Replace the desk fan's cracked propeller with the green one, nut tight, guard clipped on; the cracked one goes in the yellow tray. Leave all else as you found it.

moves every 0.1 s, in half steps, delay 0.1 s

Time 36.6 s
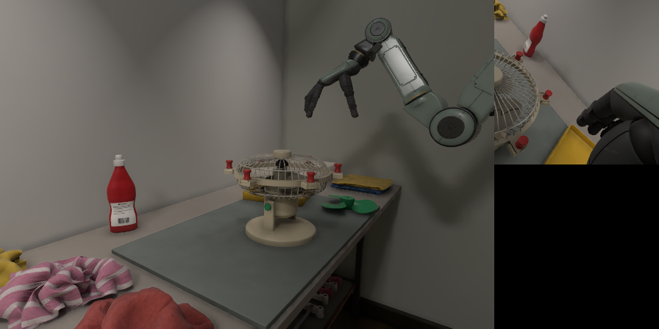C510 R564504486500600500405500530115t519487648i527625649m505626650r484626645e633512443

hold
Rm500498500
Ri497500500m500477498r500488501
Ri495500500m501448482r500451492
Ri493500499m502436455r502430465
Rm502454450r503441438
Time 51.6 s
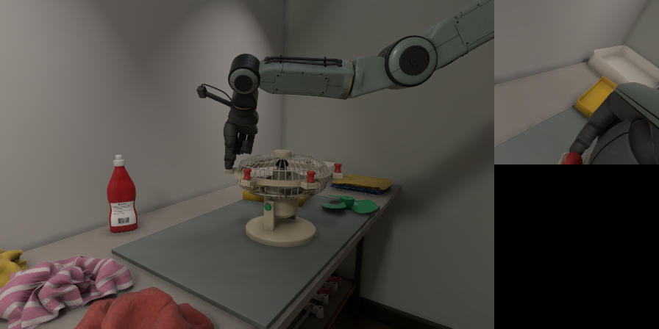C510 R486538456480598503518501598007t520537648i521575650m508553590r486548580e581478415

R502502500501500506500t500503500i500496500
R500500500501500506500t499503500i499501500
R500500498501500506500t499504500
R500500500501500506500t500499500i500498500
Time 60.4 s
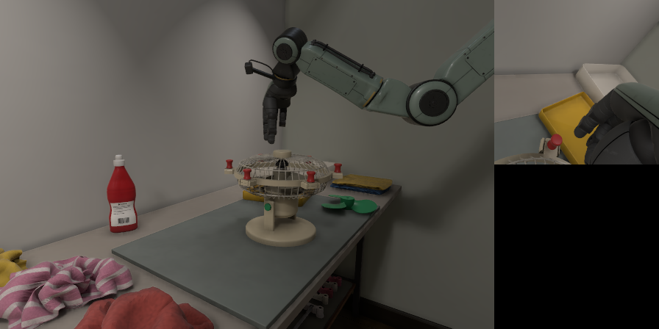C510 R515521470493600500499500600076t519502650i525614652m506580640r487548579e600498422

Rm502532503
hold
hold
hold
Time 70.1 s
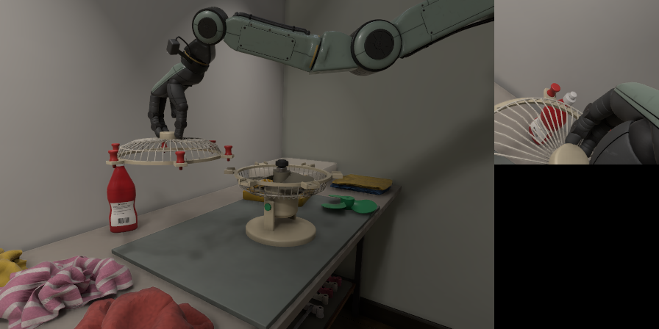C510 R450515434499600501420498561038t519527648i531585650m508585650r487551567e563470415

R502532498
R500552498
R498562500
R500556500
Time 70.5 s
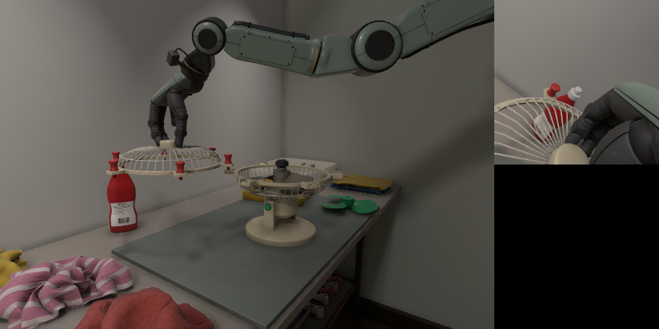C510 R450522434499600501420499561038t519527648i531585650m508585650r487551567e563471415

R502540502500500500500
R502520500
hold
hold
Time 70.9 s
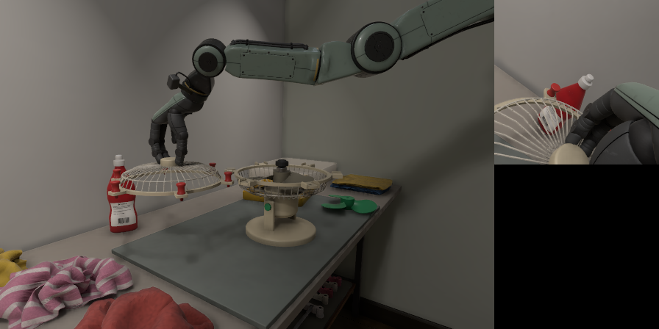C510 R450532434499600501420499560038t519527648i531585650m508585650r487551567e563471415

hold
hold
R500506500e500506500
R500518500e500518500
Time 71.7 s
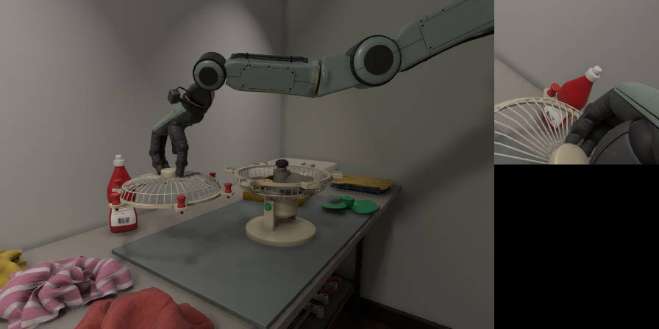C510 R450540434499600501420499561038t519527648i531585650m508585650r487551567e563477415

R500540500e500540500
R500536500e500540500
R500538500e500540500
R500538500e500542500
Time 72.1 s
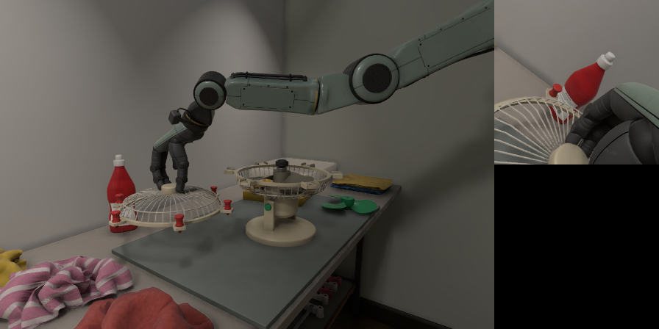C510 R450550434499600501420499561038t521527649i531585650m508584650r487551567e563486415

R500540500e500542500
R500540500e500542500
R500540502e500544500
R500540502e500544500
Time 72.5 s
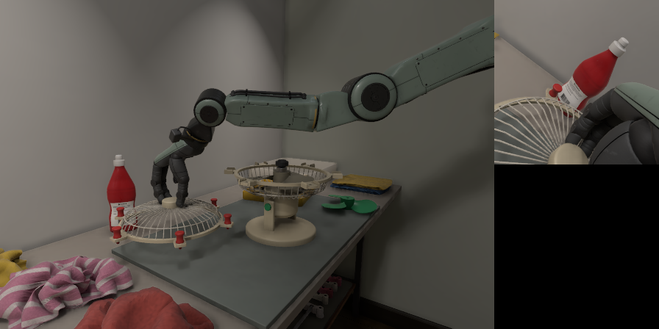C510 R450559434499600501420499560038t521527649i531585650m508584650r487551567e563496415

R502536500e502544500
R502526500e502542500
R500514500t502531491e500524500
hold
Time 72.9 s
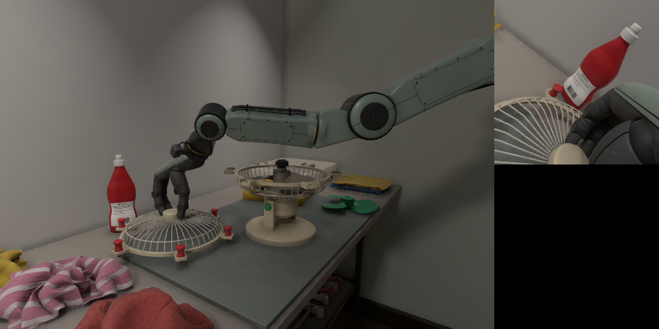C510 R450566434499600501420499560038t521527649i531585650m508584650r487551567e563505415

hold
hold
hold
R502510500
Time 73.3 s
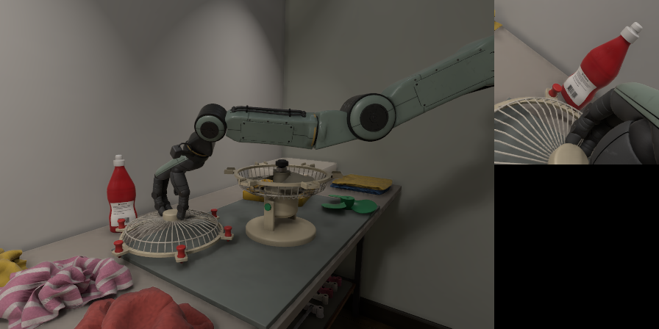C510 R450566434499600501420499561038t520527649i531585650m508584650r487551567e563506415

R502520498
R502524498
R502520500
R502512500
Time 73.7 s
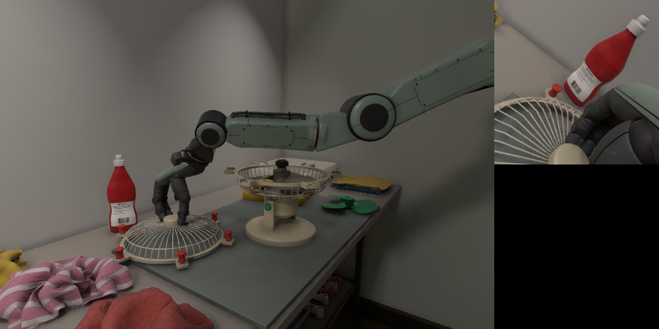C510 R450571434499600501420499560038t520527649i531585650m508584650r487551567e563506415

R500502500
R500502500
hold
Rt501524494i498485496m500490497
Rt500508499i499495499m500496499
Rt500499500i500501500m500501500
hold
Ri500501500m500501500
Rt500499500i500501500m500501500
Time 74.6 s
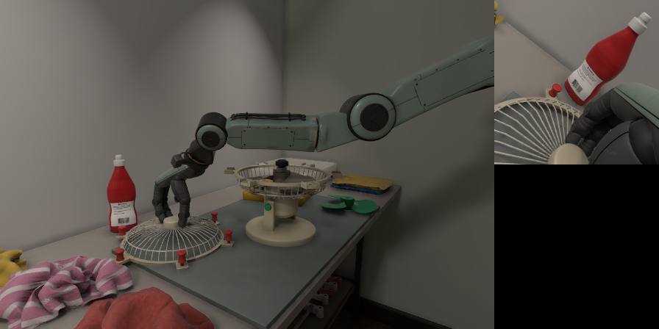C510 R450571434499600501420499561043t520525649i531587650m508586650r487551567e563506415

Rt500497500i500503500m500503500
Rt500494500i499506500m500507500r500499503
Rt500490500i499508500m500509500r500497507
R500500500t499490500m500506500r500497508
Ri500503500r500498507
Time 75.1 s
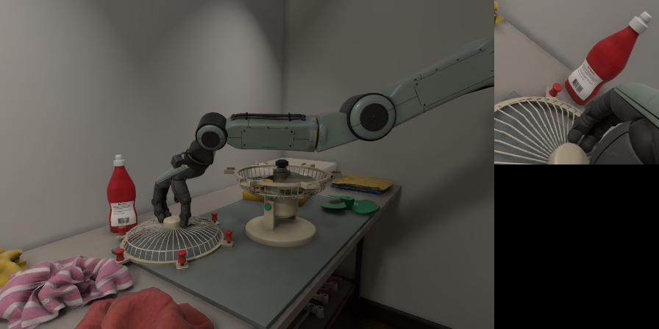C510 R450571434499600501420499561057t520518649i531594650m508594650r487549572e563506415

Rt500499500r500500505
Rt500503500
Rr500500502
hold
Rr500500501
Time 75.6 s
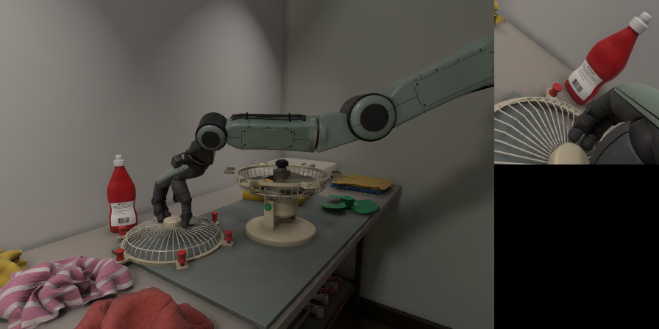C510 R450571434499600501420499560060t520516649i531595650m508595650r487548579e563506415

Rt500501500
R500492500
R500488500
R500490500
hold
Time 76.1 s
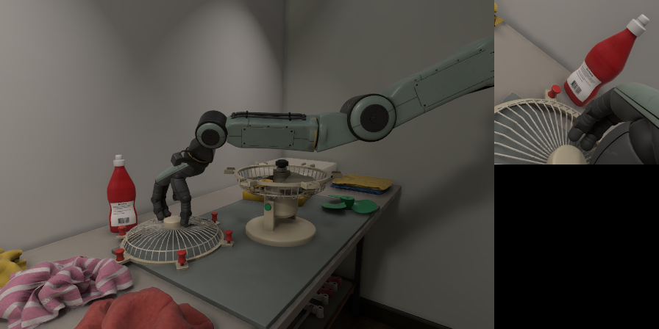C510 R450570434499600501420499561059t520517649i531595650m508595650r487548580e563506415

hold
hold
R500498500
R500488500e500488500
R500474500e500474500
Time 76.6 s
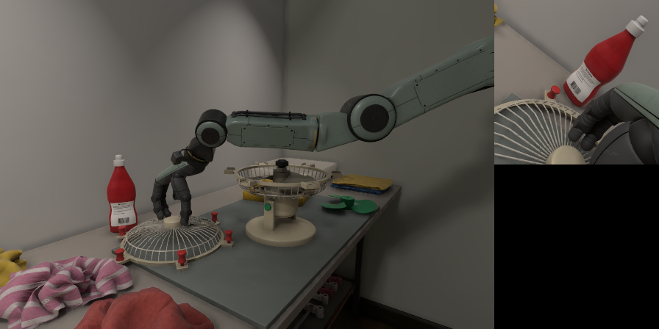C510 R450569434499600501420499561059t520517649i531595650m508595650r487548580e563506415

R500460500e500464500
R502450500e502462500
R502450500e502460500
R500456500e500458500
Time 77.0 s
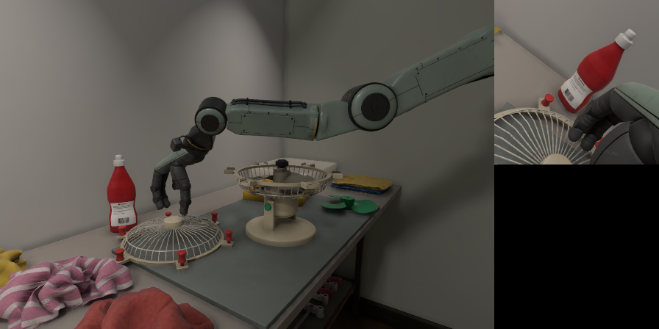C510 R450561434499600501420499561059t520517649i531595650m508595650r487548580e563499415

R500462500e500460500
R500462500e500460500
R500460500e500460500
R500460500e500460500
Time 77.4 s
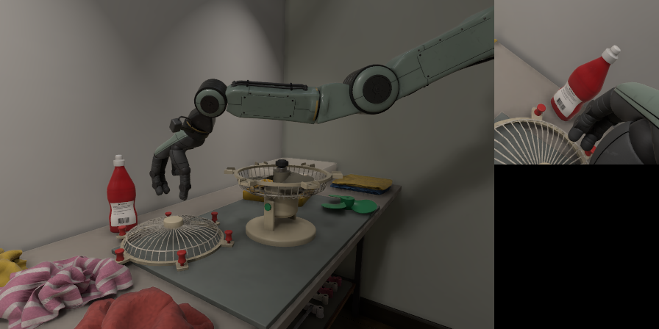C510 R450552434499600501420499561059t520517649i531595650m508595650r487548580e563490415

R500462500e500460500
R500462500e500460500
R500462500e500460500
R500460500e500460500
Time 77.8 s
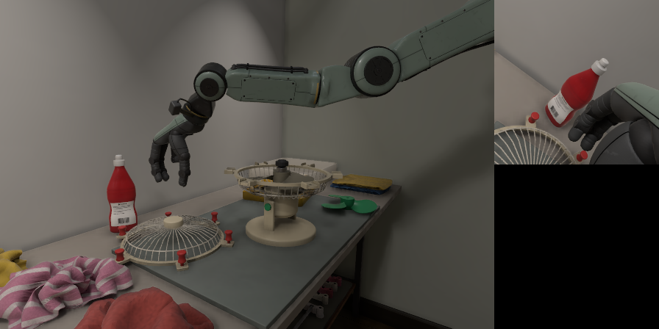C510 R450543434499600501420499561059t520517649i531595650m508595650r487548580e563482415

R500462500e500460500
R500472500e500460500
R500484500e500472500
Re500488500
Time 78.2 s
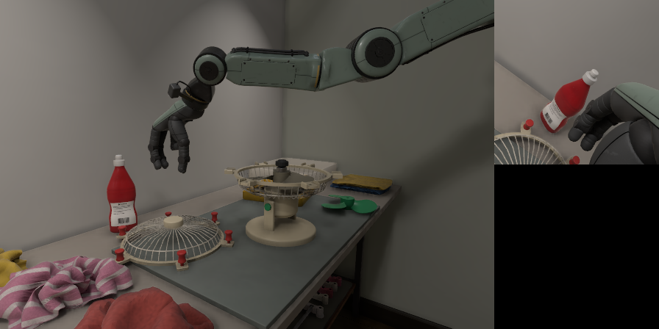C510 R450535433499600501420499560059t520517649i531595650m508595650r487548580e563473415

R500500500
hold
hold
hold
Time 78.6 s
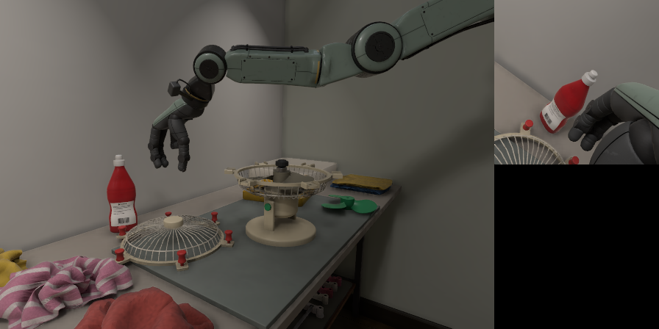C510 R450535433499600501420499560059t520517649i531595650m508595650r487548580e563471415

R515490504
R530482507
R544482509500502500500
R553482512500504500500
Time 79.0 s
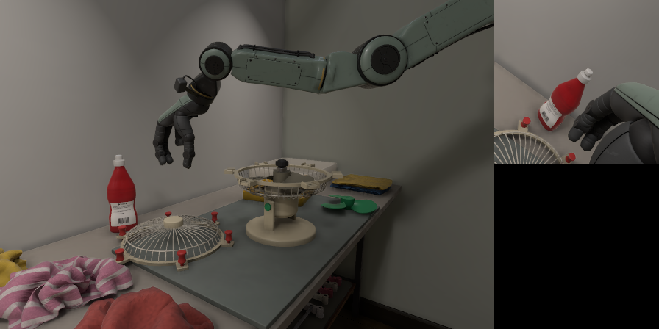C510 R454532434499600501421498561059t520517649i531595650m508595650r487548580e567477415

R557486513500506498500
R567490516500510498500
R582492517500516498500
R594494519500520498500
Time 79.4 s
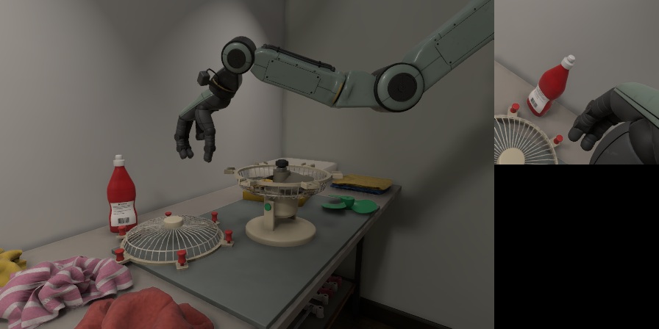C510 R468529437498600501425498566059t520517649i531595650m508595650r487548580e577491416

R607494523500524498500
R618498526499528496500
R621502525499530496500
R621502525499530496500
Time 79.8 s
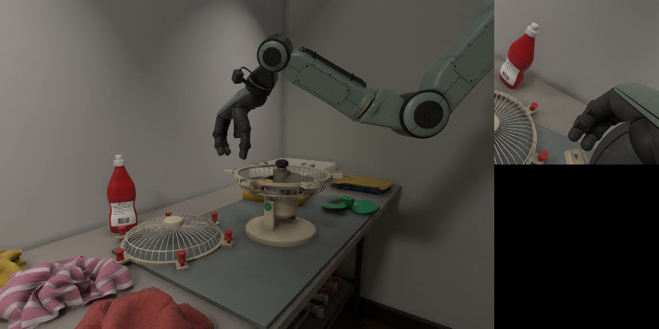C510 R492528442498600500438499579059t520517649i531595650m508595650r487548580e591504416

R618502526499526496500
R609502523499522496500
R586502519499516496500
R559502513499510496500
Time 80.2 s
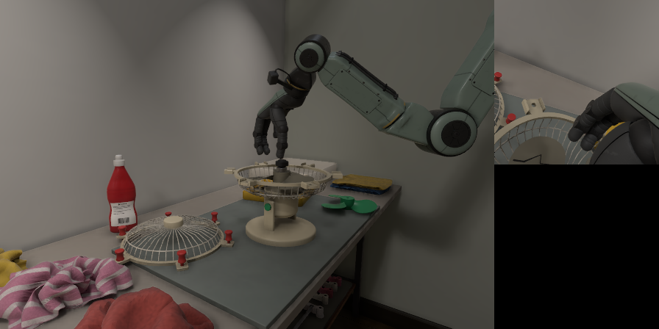C510 R516528447499600500453499589059t520517649i531595650m508595650r487548580e607514416

R530502507
hold
hold
hold
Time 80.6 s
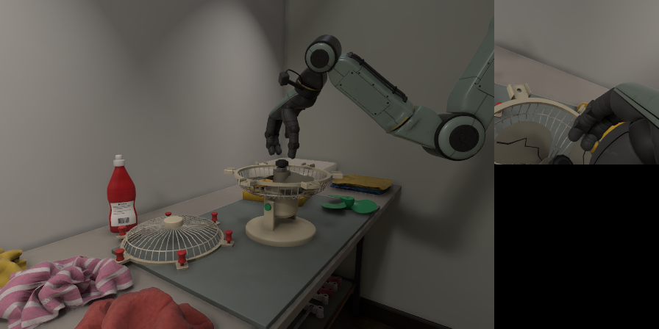C510 R522529449500600500456500590059t520517649i531595650m508595650r487548580e612516416

R500516500t500502500i500498500m500498500
R500532502t500505500i500495500m500495500
R500534502502500500500i500495500m500495500
R500526502t500504500i500494500m500495500
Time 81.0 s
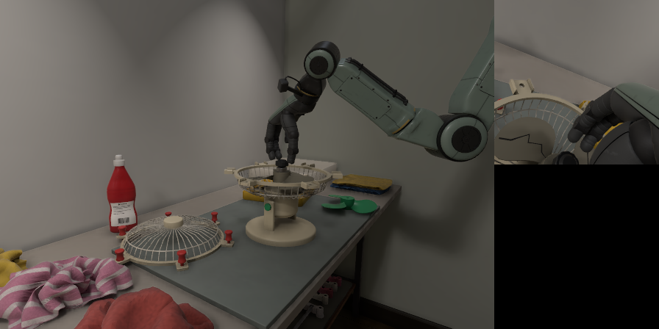C510 R522533449501600500456500590053t520520649i531592650m508592650r487548580e613517416

R500514500t500504500i500494500m500495500
Rt500504500i500494500m500495500
Rt500504500i500494500m500495500
Rt500504500i500494500m500495500
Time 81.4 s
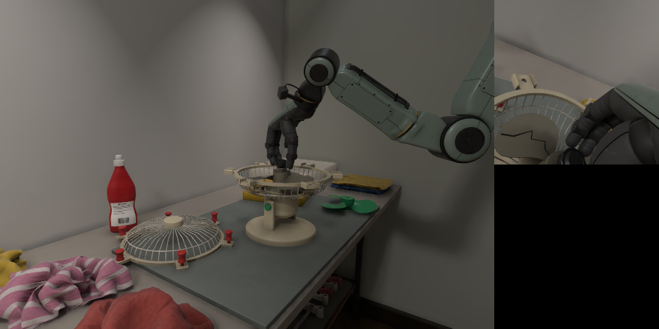C510 R522536449500600501456500590041t520525649i531585650m508586650r487548580e615518415

Rt499504500i500494500m500495500
Rt499504500i500493500m500495500
Rt500505500i500499499m500495500
Rt500505500m500494500
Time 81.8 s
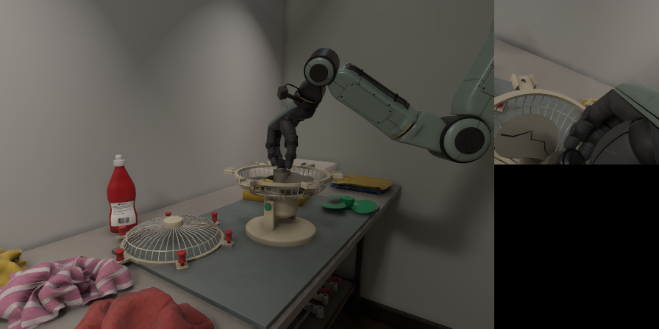C510 R522536449500600501456499590031t519529649i531580651m508580650r487548580e615518416

Rt500505500m500499500
Rt500501500i500498500m500498499
Rt501511497i499493499m500493497r500500498
Rt502522493i498487497m499487495r500500496
Rt503527491i498484496m499484494
R500500500500496500500t502520494i498488497m499488496r500500496
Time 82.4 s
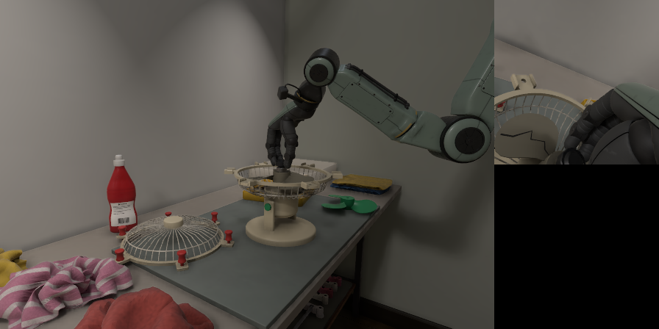C510 R522536449500600501456500590026t520534648i531580650m508578650r487548578e615518416

R500502500500472500500r500500497
R500504500498446500500m500490496r500500497
R502504500498434500500t500522493i499488496m501489495r500501497
R500504498500430502500t498524492i499486496m501488495r500501497
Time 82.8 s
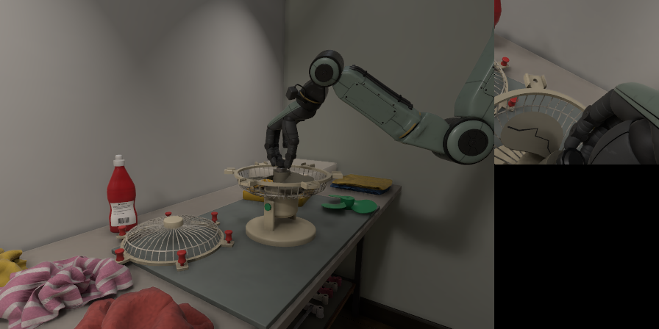C510 R522536449500600501439500579024t522534648i530579650m507576650r487548573e619519417

R500504498500430502500t498527490i498484495m500487494r500501497
R500504498498434500500t499529490m500486494r500501497
R500504500498460500500
R500504500500486500500r500501498
